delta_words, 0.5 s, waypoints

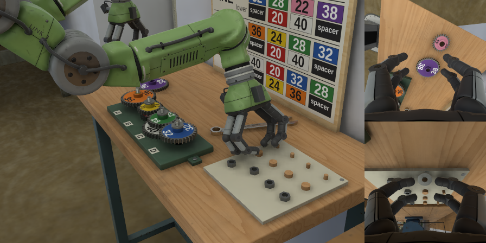R 133 445 687, 22 90 -38, 86 0 50, 36, tips 19 -26 131, 18 26 131, -18 25 130, -18 -25 131. L -188 359 1155, 0 100 0, 65 0 76, 72, tips 18 44 146, 18 -44 146, -18 -44 146, -18 44 146. Base. Camera 466, -3 47 88, 100 7 0

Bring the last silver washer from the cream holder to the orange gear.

R left 1 down 5 tipaway 0 close 6t500505500i500495500m500495500r500505500 L right 0 open 1t500500500i500499500m500499500r500500500 B500500500
